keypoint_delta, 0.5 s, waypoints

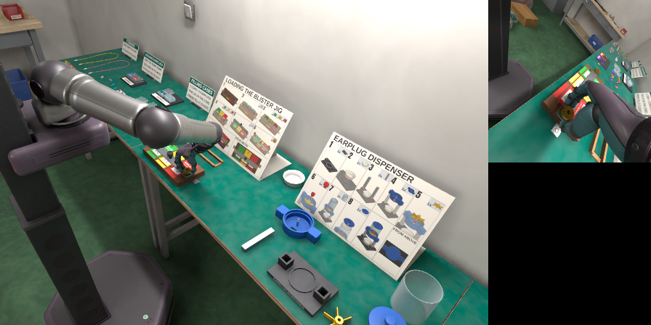R -183 828 991, 1 100 0, -85 1 53, 36, tips 15 21 124, 23 72 125, 6 72 125, -10 40 66, -22 39 59. Base. Camera 1683, 3 62 79, 100 -5 0

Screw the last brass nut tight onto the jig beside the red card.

R501499501491500561505499438t500500500m500500500r500500499l500500499 B500500500
